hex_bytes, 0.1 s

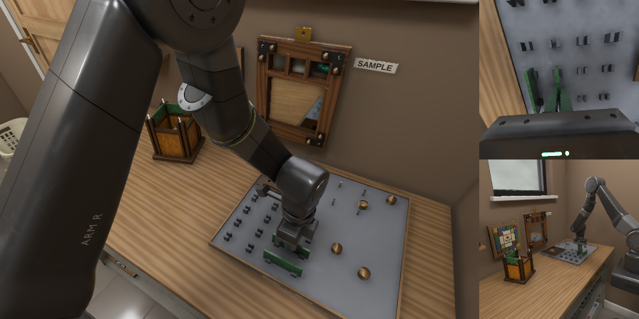R 111 559 319, 0 100 0, 52 0 86, 5. Base. Camera 596, -2 66 75, 100 3 0

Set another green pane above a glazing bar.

7FB8017CC800800800FFF800800800
